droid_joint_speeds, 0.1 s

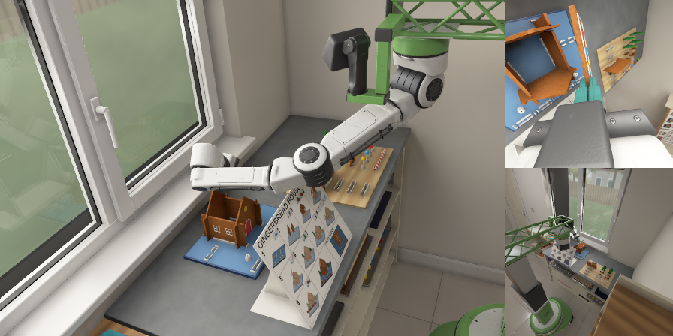R joints -59 67 79 51 -106 -95 15, 850 167 232, -6 -67 -74, -6 -73 68, 6. Torso joints 604. Base. Camera 130 1259 1052, 45 -73 -52, -88 -46 -11

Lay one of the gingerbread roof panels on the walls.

[0.12, -0.12, -0.07, -0.50, 0.00, 0.10, 0.23, 0.99, 0.000, 0.000, 0.000, 0.00]
